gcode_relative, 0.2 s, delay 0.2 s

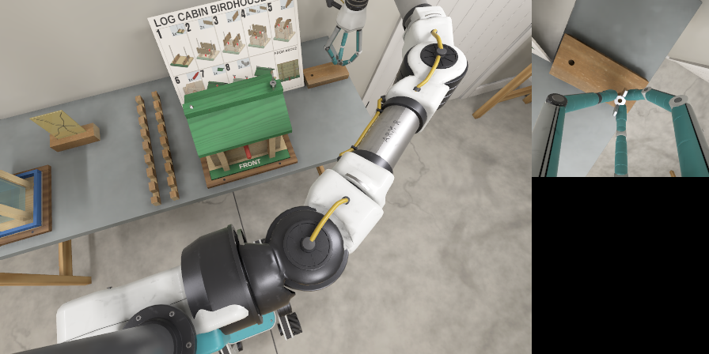R 593 -600 62, 1 0 -100, -5 -100 0, 10, tips 0 -11 199, 9 6 199, -10 8 199. Base. Camera 4 -156 792, 35 -9 -93, -33 -94 -3

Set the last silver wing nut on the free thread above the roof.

G91 G1 X-13.7 Y46.1 Z26.8 A-0.2 B0.1 C1.0 S0.0
M100 (thumb) 0.0 1.7 -0.8
M100 (index) -2.7 -1.5 -1.4
M100 (middle) 1.9 -2.4 -1.3
